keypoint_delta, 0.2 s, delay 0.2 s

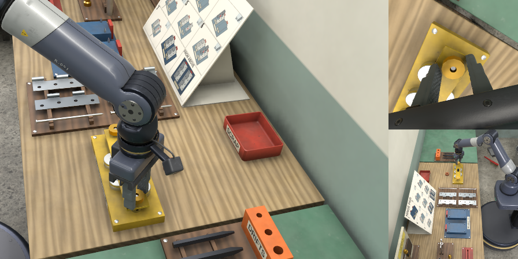R -42 659 594, 0 100 0, -43 0 -90, 37. Base. Camera 719, 6 64 77, 99 -10 0

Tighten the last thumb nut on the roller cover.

R500500500468500468532500533
